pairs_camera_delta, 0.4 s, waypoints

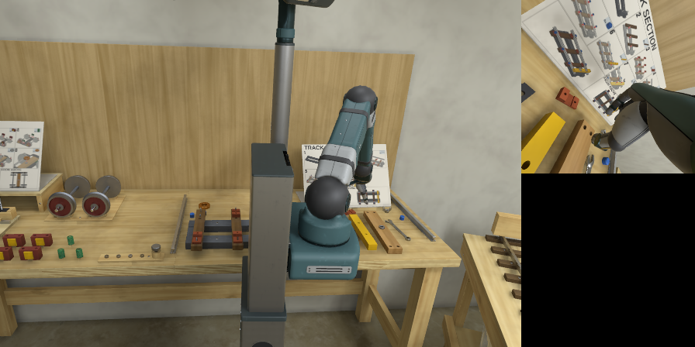R 445 100 1608, 34 84 43, 4 -47 88, 28, tips 15 17 124, 15 77 125, 7 43 74. Base. Camera 781, 4 -93 -37

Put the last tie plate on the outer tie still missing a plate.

position x=-57 y=+35 z=+69 rotation rx=-3.7 ry=-13.4 rz=-20.3 grip=-1 thumb thumb_x=+0 thumb_y=+0 thumb_z=+0 index index_x=+0 index_y=+0 index_z=+0 middle middle_x=+0 middle_y=+0 middle_z=+0 | base forward=+0 left=+0 turn_left=+0.0
